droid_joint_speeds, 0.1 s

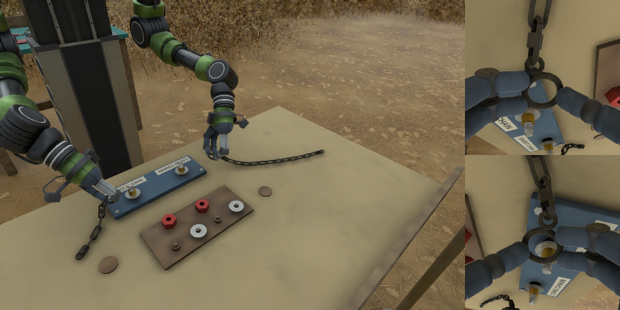R joints 4 -22 107 44 -47 146, 392 -135 916, 7 38 -92, -95 -26 -18, 21, tips 0 -19 129, 12 19 130, -12 19 130. L joints 7 -18 104 45 -51 141, 415 152 914, 7 -35 -93, 93 -31 19, 21, tips 0 19 128, 12 -19 130, -12 -19 130. Torso joints 801. Base. Camera 932 -235 1411, -59 53 -60, 65 76 3

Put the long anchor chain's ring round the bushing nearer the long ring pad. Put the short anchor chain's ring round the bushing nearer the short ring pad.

[-0.47, -0.03, 0.01, -0.35, 0.31, 0.53, 0.95, 0.000, 0.000, 0.000, 0.000, 0.000, 0.000, 0.000, 0.000, 0.000, -0.70, -0.19, 0.12, -0.33, 0.55, 0.60, 0.95, 0.000, 0.000, 0.000, 0.000, 0.000, 0.000, 0.000, 0.000, 0.000, 0.000, 0.000, 0.000, 0.00]
